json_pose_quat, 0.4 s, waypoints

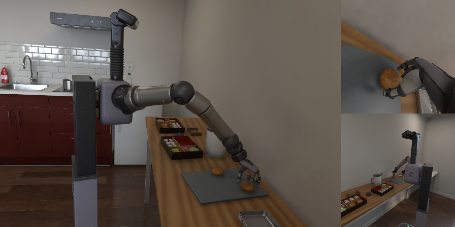R 515 -491 45, 0 0 -100, 72 -69 0, 42, tips 12 2 105, 12 77 105, 5 37 62, -8 34 55. Base. Camera -185 -1180 557, 40 88 -25, 91 -40 7
{"arm": {"position": [0.515, -0.491, 0.045], "rotation": [0.000, -0.920, -0.391, 0.000], "gripper": 0.042, "thumb": [0.012, 0.002, 0.105], "index": [0.012, 0.077, 0.105], "middle": [0.005, 0.037, 0.062], "ring": [-0.008, 0.034, 0.055]}, "base": [0.000, 0.000, 0.000]}

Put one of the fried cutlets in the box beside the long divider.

{"arm": {"position": [0.515, -0.491, 0.031], "rotation": [0.002, -0.922, -0.388, -0.003], "thumb": [0.013, 0.002, 0.105], "index": [0.013, 0.077, 0.105]}}
